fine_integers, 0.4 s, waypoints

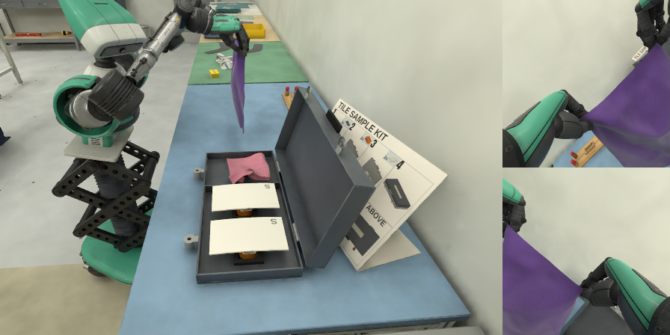R 562 -90 371, 46 13 -88, 85 24 47, 0, tips 14 44 124, 21 50 126, 5 50 126, -13 47 122, -27 49 110. L 562 132 345, 45 -12 -88, -85 23 -47, 0, tips 15 -42 125, 22 -51 126, 5 -50 126, -13 -47 122, -27 -49 109. Base. Camera 516 -1112 627, 6 81 -58, 100 -8 0
56178,-8971,37131,16823,22246,5597,0,1351,4440,12392,2123,5000,12555,549,5000,12581,-1290,4732,12157,-2722,4872,10960,56186,13151,34461,-16952,22190,-5496,0,1484,-4200,12500,2175,-5106,12589,504,-5007,12558,-1284,-4685,12204,-2732,-4893,10894,0,0,0

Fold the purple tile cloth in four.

56200,-8944,37074,16822,22147,5740,0,1993,7775,10512,1884,2885,11573,495,4059,12064,-1290,4726,12158,-2709,4912,10958,56112,13241,34517,-16945,22189,-5497,0,1991,-7831,10509,1845,-2775,11484,517,-4092,12013,-1281,-4773,12199,-2713,-4928,10869,-7,63,-2
